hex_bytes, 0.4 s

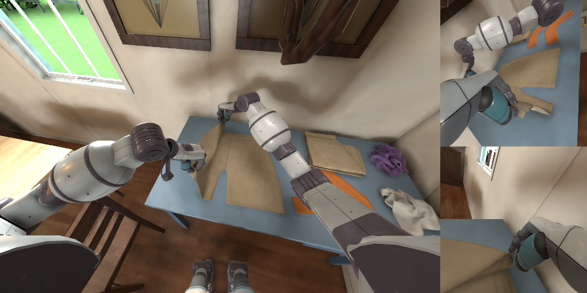R 17 618 681, -16 99 3, -53 -11 84, 0, tips 23 52 151, 30 71 154, 6 68 153. L -112 540 303, -12 99 0, -81 -10 -58, 0, tips 22 -52 151, 29 -72 154, 6 -72 153. Base. Head 0 52. Camera 1542, 0 79 61, 100 0 0

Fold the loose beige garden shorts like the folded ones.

7287256BF786876802FFF8008008008008008008008008009A768160A7907C57DFFFF800800800800800800800800800800800800800800
